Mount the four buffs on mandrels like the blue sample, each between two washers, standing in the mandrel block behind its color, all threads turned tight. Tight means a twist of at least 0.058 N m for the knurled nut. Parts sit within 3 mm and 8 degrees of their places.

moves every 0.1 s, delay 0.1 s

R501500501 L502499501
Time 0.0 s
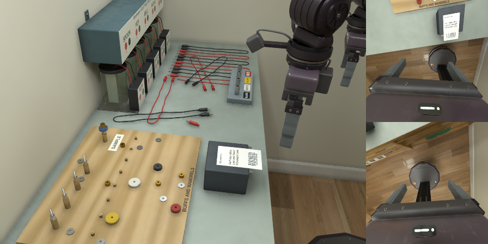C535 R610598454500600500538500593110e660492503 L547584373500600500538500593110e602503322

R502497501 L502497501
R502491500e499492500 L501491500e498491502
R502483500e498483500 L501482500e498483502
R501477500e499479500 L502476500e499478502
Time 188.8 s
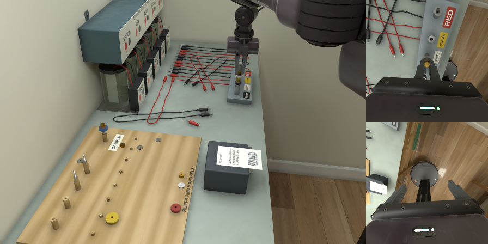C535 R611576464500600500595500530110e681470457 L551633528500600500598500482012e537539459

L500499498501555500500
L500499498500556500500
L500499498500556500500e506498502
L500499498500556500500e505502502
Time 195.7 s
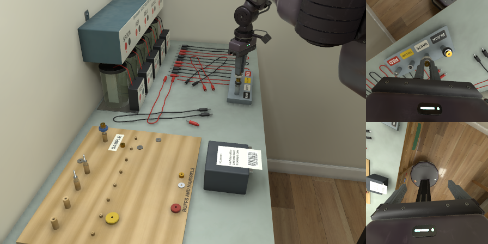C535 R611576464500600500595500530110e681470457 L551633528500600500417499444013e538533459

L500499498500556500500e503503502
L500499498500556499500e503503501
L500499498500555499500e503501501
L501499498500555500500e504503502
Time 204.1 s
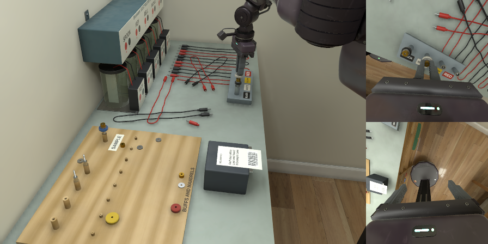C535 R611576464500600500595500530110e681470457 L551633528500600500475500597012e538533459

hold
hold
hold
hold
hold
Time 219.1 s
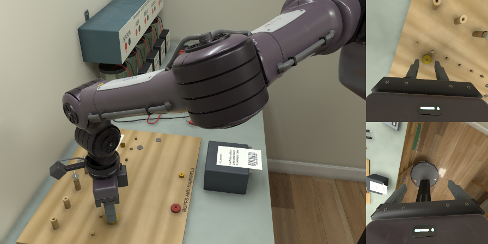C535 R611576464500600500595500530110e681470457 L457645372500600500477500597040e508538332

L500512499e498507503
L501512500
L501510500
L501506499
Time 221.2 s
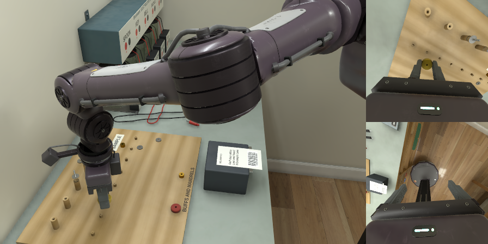C535 R611576464500600500595500530110e681470457 L451637376500600500477500597027e505538335

L466488533
L471492528500499500500
L477496522
L484500516
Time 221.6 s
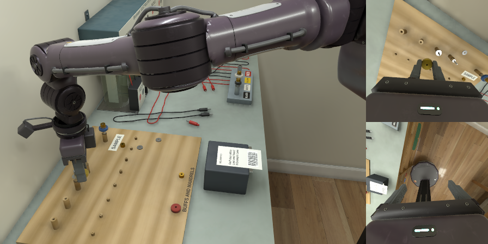C535 R611576464500600500595500530110e681470457 L436632390501600500475500597027e493536351

L490503509
L495504504
L499502501
hold
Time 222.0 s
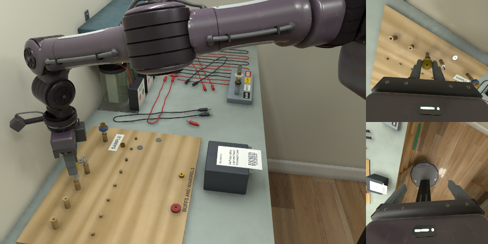C535 R611576464500600500595500530110e681470457 L430634395500600500475500597027e489536359

hold
hold
L502500500
L502501500
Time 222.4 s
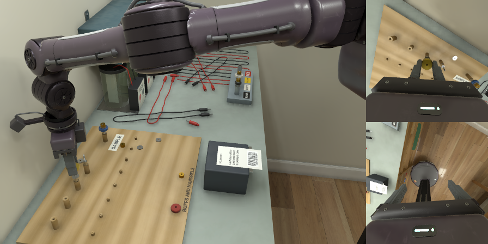C535 R611576464500600500595500530110e681470457 L430634395500600500475500597027e489536359

L501502499
L501502499
L501501499
L502501499
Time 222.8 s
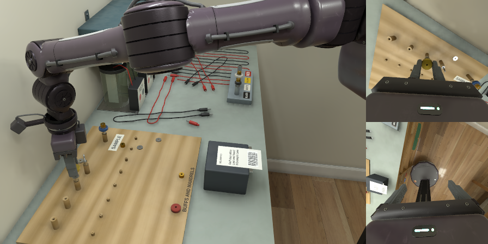C535 R611576464500600500595500530110e681470457 L430635396500600500475500597027e489536360

L502503499
L501504499
L501504499
L502504499
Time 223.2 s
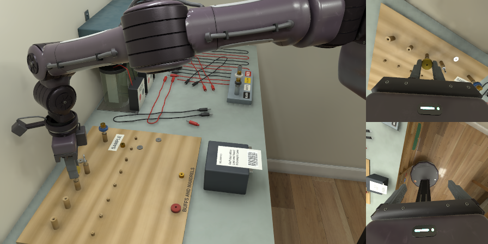C535 R611576464500600500595500530110e681470457 L430637396500600500475500597027e488536361

L502504500
L501504500
L501504499
hold
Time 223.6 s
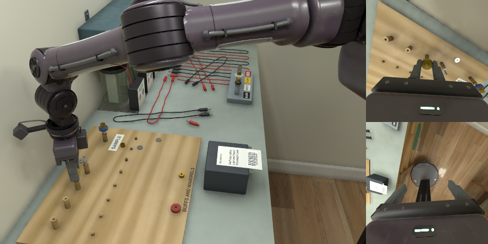C535 R611576464500600500595500530110e681470457 L430639396500600500475500597027e488536362

L502500499500500500513
hold
L501499500
L501499500
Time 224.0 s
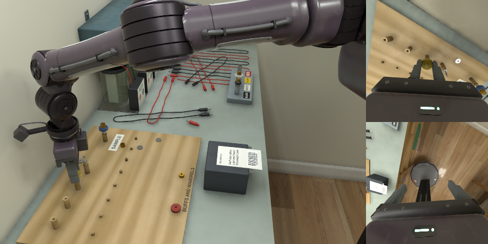C535 R611576464500600500595500530110e681470457 L430640395500600500475500597030e488536362

hold
hold
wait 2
L502493499
L502486499500500500486
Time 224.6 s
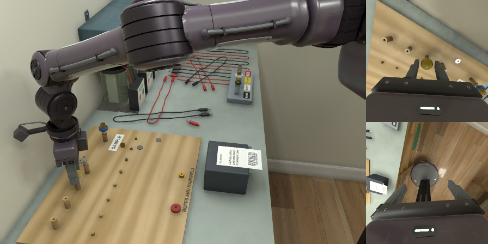C535 R611576464500600500595500530110e681470457 L430640396500600500475500597040e488536362

L501476501
L500470505
L498477520
L495488535
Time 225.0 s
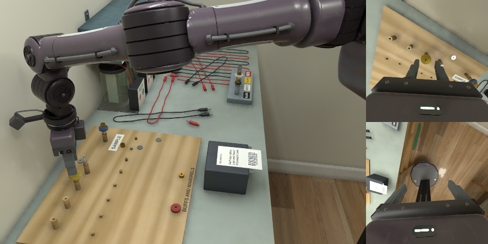C535 R611576464500600500595500530110e681470457 L430631397500600500475500597040e489536360

L493498543
L493505542500501501500
L495508534
L497508524e495500532
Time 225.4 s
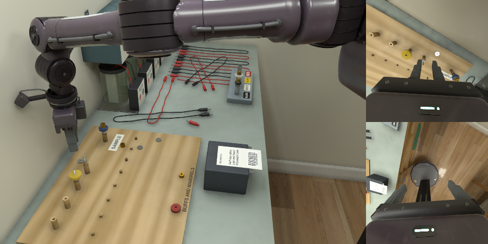C535 R611576464500600500595500530110e681470457 L427630414500600500476500597026e485536374

L499507514
L500504507
L501502501
L501500500
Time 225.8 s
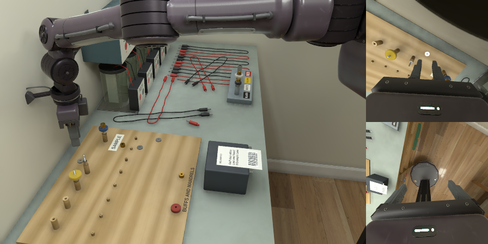C535 R611576464500600500595500530110e681469457 L425633422500600500476500597026e484536383

hold
hold
L502503499
L501509499
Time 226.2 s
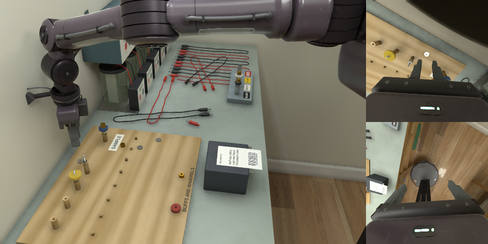C535 R611576464500600500595500530110e681469457 L425634422500600500476500597026e484536384

L501517499
L501524499
L502525499
L502522499
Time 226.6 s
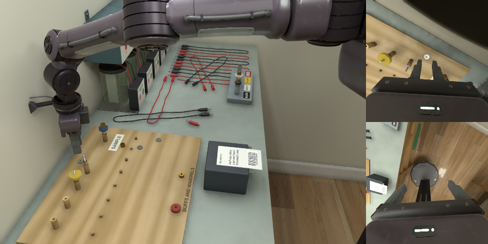C535 R611576464500600500595500530110e681469457 L425641422500600500476500597026e484539387

L502517499500500500500
L502512499
L502508499
L502504500
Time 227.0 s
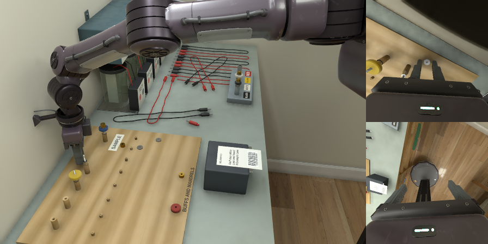C535 R611576464500600500595500530110e681469457 L425650422500600500476500597026e484543391

L501501500
hold
hold
L501500499500500500473
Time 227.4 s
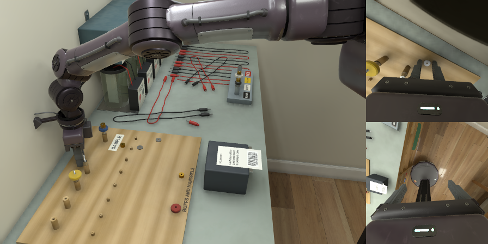C535 R611576464500600500595500530110e681469457 L425651422500600500476500597027e484544392

hold
hold
hold
hold
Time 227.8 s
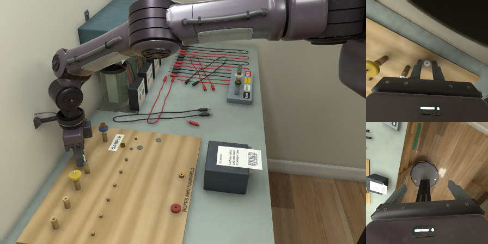C535 R611576464500600500595500530110e681469457 L425651422500600500476500597026e484544392

hold
hold
hold
L502495500
L502489500
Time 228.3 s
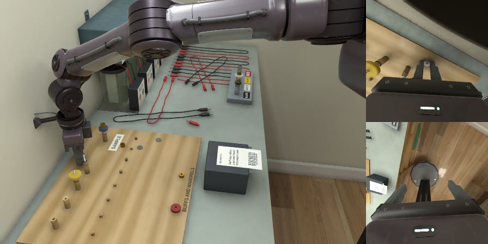C535 R611576464500600500595500530110e681469457 L425651422500600500476500597016e484544392

L501478499
L502469495
L505461487
L507459477
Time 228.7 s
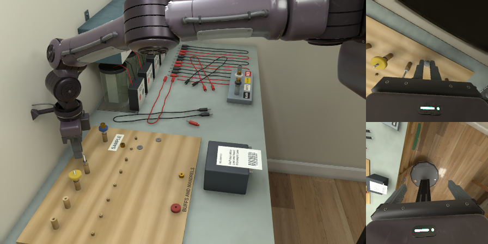C535 R611576464500600500595500530110e681469457 L425641421500600500476500597016e484538383

L508465466
L510476459
L510489460500499500500
L508500466
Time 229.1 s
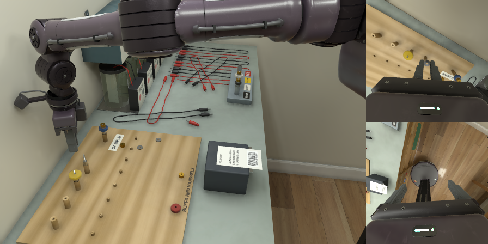C535 R611576464500600500595500530110e681469457 L428629408500600500476500597016e486535368

L506509475
L504513485
L503511492
L502507497
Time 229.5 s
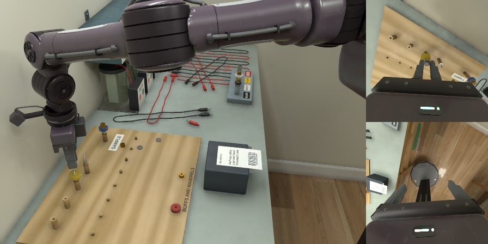C535 R611576464500600500595500530110e681469457 L430632396500600500475500597016e489535360

hold
hold
hold
L502500499
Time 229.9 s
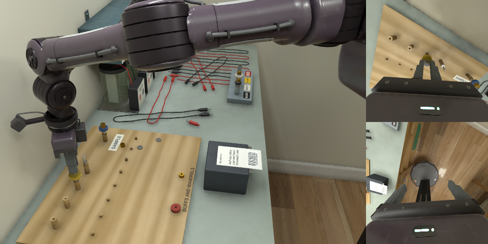C535 R611576464500600500595500530110e681469457 L430634396500600500475500597016e489535360

L501501499
L501501499
L501501499
L502501499
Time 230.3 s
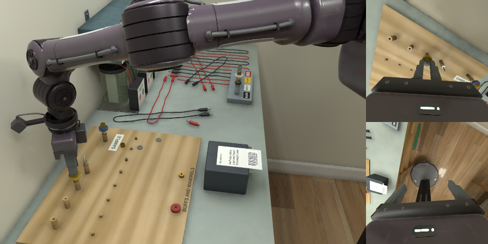C535 R611576464500600500595500530110e681469457 L430635396500600500475500597016e489535360

L502501500
L502502500
L501504499
L501505499
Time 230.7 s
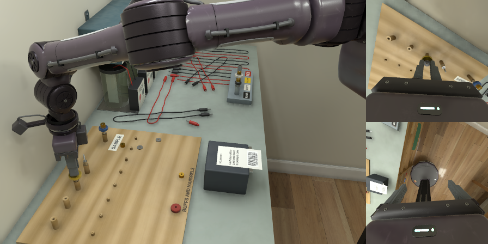C535 R611576464500600500595500530110e681469457 L431636396500600500475500597016e489535360

L501504499
hold
L502500500500500500511
L502499500
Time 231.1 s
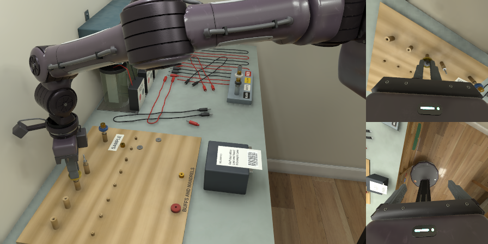C535 R611576464500600500595500530110e681469457 L430638395500600500475500597016e488535361

hold
hold
hold
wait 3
L501493499
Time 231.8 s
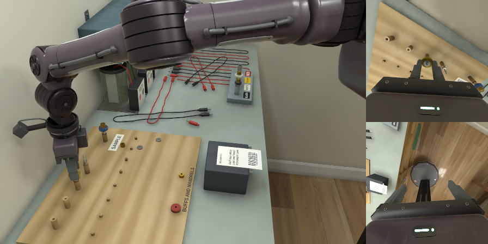C535 R611576464500600500595500530110e681469457 L430638396500600500475500597027e488535361

L503488499e502503496
L510485500500502500500
L518485502500505500496
L532488504500508500500
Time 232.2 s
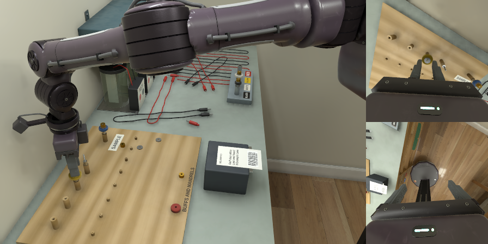C535 R611576464500600500595500530110e681470457 L432634396500600500477500597027e489536358

L545492506500510500500
L555496508500512500500e515502474
L560500509500514500500e514502477
L561504509500515499500e512501483
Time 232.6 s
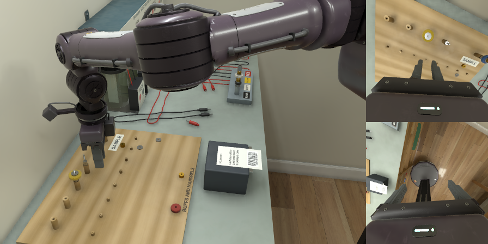C535 R611576464500600500595500530110e681470457 L450631399499600500491500600023e496536346

L560506509500514499500e510501486
L558508509501514499500
L556511508500513499500
L550513507500511500500
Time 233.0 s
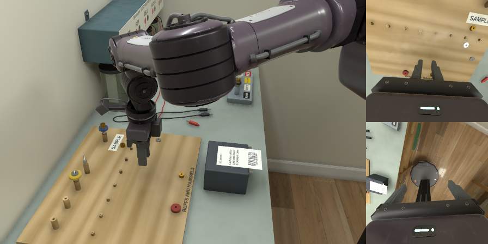C535 R611576464500600500595500530110e681470457 L479634404500600500516500599023e500536340

L542515506501510500500e498501503
L530516504501509499500
L520515503500507500500
L512512501500504500500
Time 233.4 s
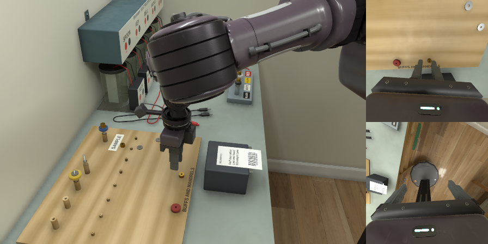C535 R611576464500600500595500530110e681470457 L494640406500600500529500596023e499536341

L505508500500502500500
L502504499500501500500
hold
hold
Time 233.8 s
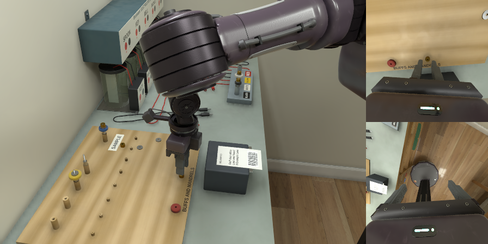C535 R611576464500600500595500530110e681470457 L497644407500600500534500594023e497536344

hold
L501504500
L500509501
L500512501
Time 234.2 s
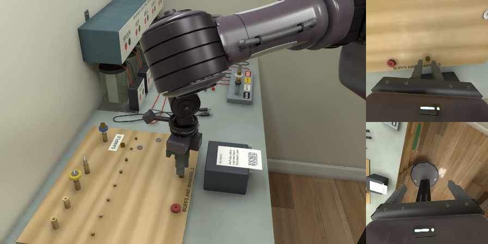C535 R611576464500600500595500530110e681470457 L497645407500600500533500594023e497536344

L501513500
L501510500
L502505500
L502502499
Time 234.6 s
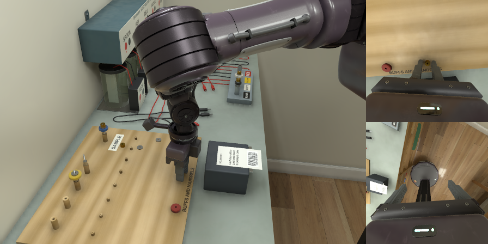C535 R611576464500600500595500530110e681470457 L497651407500600500533500594023e495536348

L501500499
hold
L501500499500500500477
hold
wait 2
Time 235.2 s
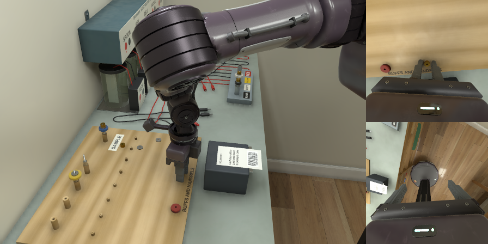C535 R611576464500600500595500530110e681470457 L497651407500600500533500594023e494536349

hold
hold
hold
hold
L502495499
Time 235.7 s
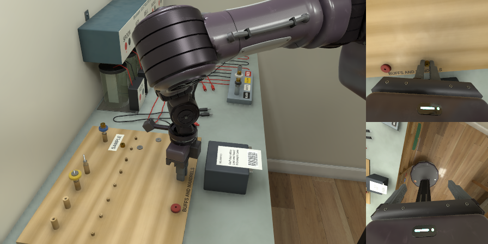C535 R611576464500600500595500530110e681470457 L497651407500600500533500594012e494536348

L501488499
L496479499500498500500
L490473498500495500500e510502483
L475473495500492500500e511504484
